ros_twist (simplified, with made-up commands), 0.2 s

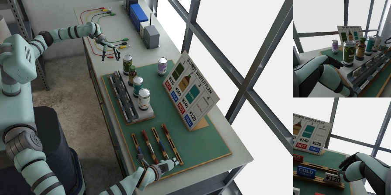R 658 -408 63, 41 48 -77, 91 -26 32, 7, tips 14 41 102, 18 61 106, 3 60 105. L 579 272 115, -18 -68 -71, -97 26 0, 74, tips 13 5 105, 18 -80 107, 4 -84 106. Base. Camera 357 -796 1089, 25 58 -78, 93 -35 4

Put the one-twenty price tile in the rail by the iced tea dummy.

right_twist: {linear: {x: 0.002, y: 0.026, z: -0.083}, angular: {x: 0.02, y: -0.03, z: 0.00}}
right_gripper: {position: 0.006}
right_thumb: {thumb_x: 0.000, thumb_y: 0.000, thumb_z: 0.000}
right_index: {index_x: 0.000, index_y: 0.000, index_z: 0.000}
right_middle: {middle_x: 0.000, middle_y: 0.000, middle_z: 0.000}
left_twist: {linear: {x: 0.000, y: 0.000, z: 0.000}, angular: {x: 0.00, y: 0.00, z: 0.00}}
left_gripper: {position: 0.075}
left_thumb: {thumb_x: 0.000, thumb_y: 0.000, thumb_z: 0.000}
left_index: {index_x: 0.000, index_y: 0.000, index_z: 0.000}
left_middle: {middle_x: 0.000, middle_y: 0.000, middle_z: 0.000}
cmd_vel: {linear: {x: 0.000, y: 0.000}, angular: {z: 0.00}}
